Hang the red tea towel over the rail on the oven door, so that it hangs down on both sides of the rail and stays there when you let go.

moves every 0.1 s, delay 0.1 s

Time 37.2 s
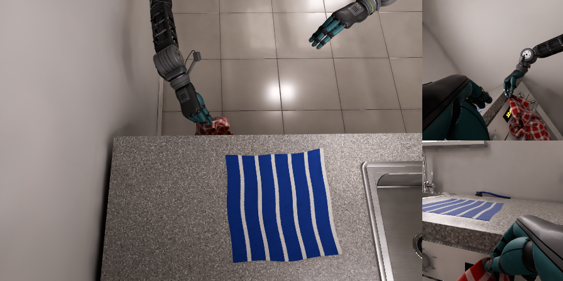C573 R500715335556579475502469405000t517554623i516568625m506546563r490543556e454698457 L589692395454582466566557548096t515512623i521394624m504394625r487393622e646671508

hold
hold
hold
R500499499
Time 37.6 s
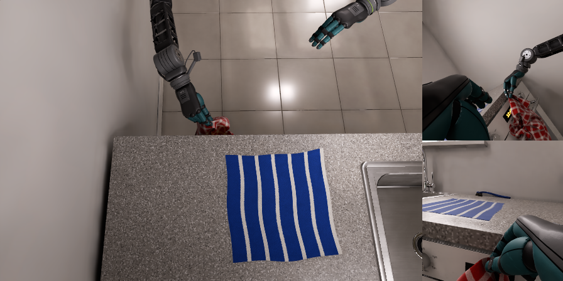C573 R500714335556579476502469405000t517554623i516568625m506546563r490543556e454698457 L589692395454582466566557548096t515512623i521394624m504394625r487393622e646671508

hold
hold
hold
hold
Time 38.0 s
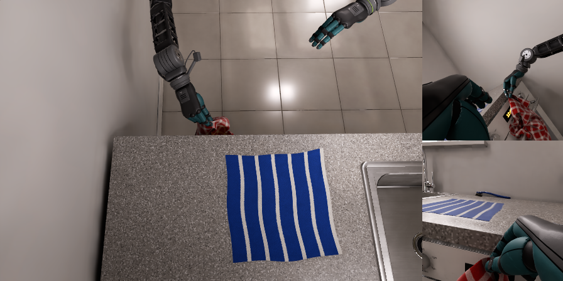C573 R500714334556579476502469405000t517554623i516568625m506546563r490543556e454698457 L589692395454582466566557548096t515512623i521394624m504394625r487393622e646671508

hold
hold
hold
hold
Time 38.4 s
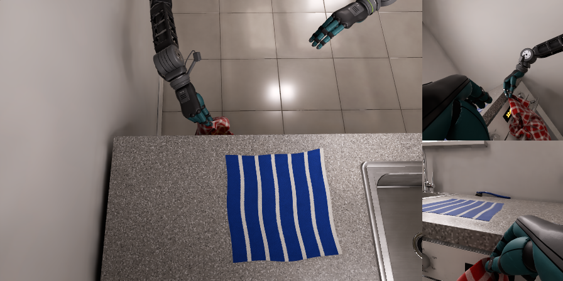C573 R500714334556579476502469405000t517554623i516568625m506546563r490543556e454698457 L589692395454582466566557548096t515512623i521394624m504394625r487393622e646671508

hold
hold
R500493500
R499483500
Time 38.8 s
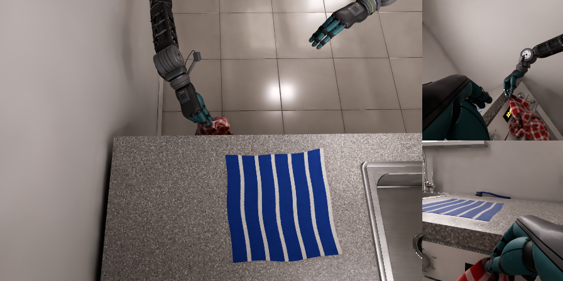C573 R500714334556579476502469405000t517554623i516568625m506546563r490543556e454698457 L589692395454582466566557548096t515512623i521394624m504394625r487393622e646671508

R497468500
R496457500
R496447499
R496444497
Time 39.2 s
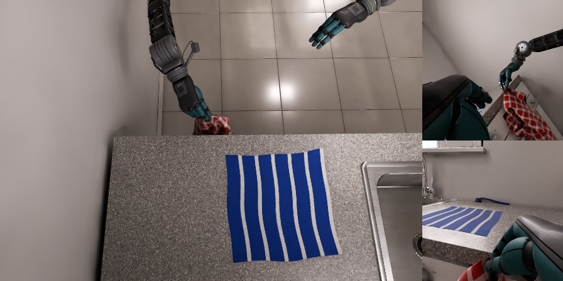C573 R499701334556579475501469405000t517554623i516568625m506546563r490543556e453697455 L589692395454582466566557548096t515512623i521394624m504394625r487393622e646671508

R496443495
R497444494
R497444493
R497446491e494490462
